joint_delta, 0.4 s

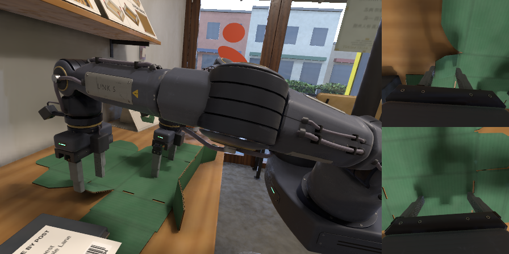R joints -9 71 49 73 -70 77 76, 514 90 836, 10 -1 -100, -12 -99 0, 109. L joints 27 65 62 53 -70 90 12, 631 271 866, 0 -4 -100, -12 -99 4, 52. Torso joints 448. Base. Camera 355 634 1125, 15 -95 -28, -98 -18 9

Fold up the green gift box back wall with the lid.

R499511492502498497504501 L529524510470531486452498 T499 B500500500
